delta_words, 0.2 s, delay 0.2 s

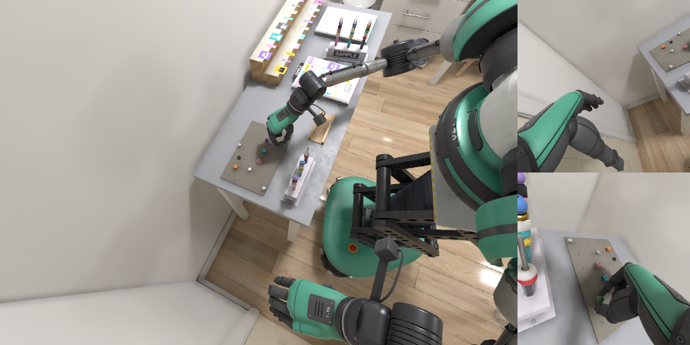R 8 697 410, 2 100 -9, -95 -1 -30, 4, tips 15 33 125, 16 59 126, 7 44 67, -10 42 59, -22 41 54. L 42 521 -37, 0 100 0, 98 0 -22, 96, tips 15 12 123, 21 -106 124, 4 -106 125, -13 -107 122, -28 -104 102. Base. Camera 1537, -9 92 39, 100 10 0

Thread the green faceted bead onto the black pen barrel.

R right 23 up 67 near 26 cw 2 close 4t501507498i501493498m500500500r500500500l500499500 L right 0 B500500500
